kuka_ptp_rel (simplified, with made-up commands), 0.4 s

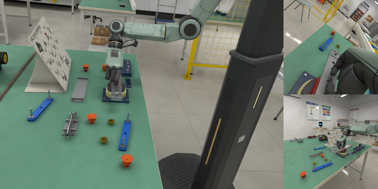R joints -51 18 69 40 -91 -97, 272 448 886, -4 4 -100, -83 55 6, 9, tips 22 36 128, 23 76 130, 8 53 89, -13 48 80. Torso joints 823. Base. Camera -645 1004 1432, 69 -54 -48, -56 -82 11

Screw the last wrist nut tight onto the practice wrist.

PTP_REL {A1 -2.98, A2 9.62, A3 -15.31, A4 -4.88, A5 -9.55, A6 -22.12}
GRIP(9.2)
